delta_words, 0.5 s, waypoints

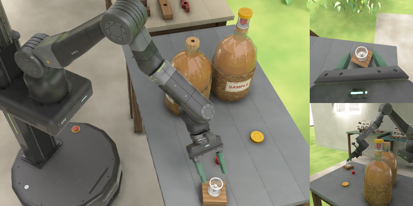R 196 1060 590, 32 70 -64, -89 -1 -45, 68. Camera 1171, 0 76 65, 100 0 0

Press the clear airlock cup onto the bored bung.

R right 10 down 53 near 22 tipaway 0
